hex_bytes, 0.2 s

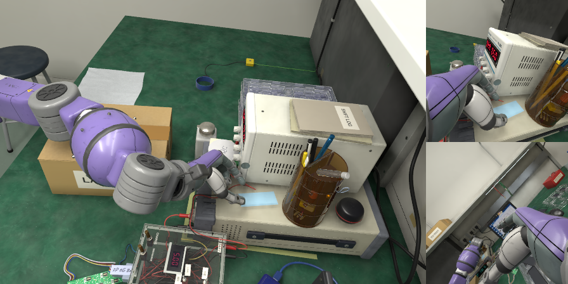R -536 332 185, 75 7 66, 66 -12 -74, 96, tips 15 -12 123, 21 106 124, 4 106 125, -13 107 122. L 92 486 394, 74 66 -6, -9 1 -100, 18, tips 15 -24 124, 15 -70 125, 7 -44 75, -10 -40 66. Camera 1385, 6 68 73, 100 -8 0

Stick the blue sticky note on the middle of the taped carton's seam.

8008008008008008000008008008008008008008008008008008008007D17EE7DA83B7D57CDCDD800800800800800800800800800800800800
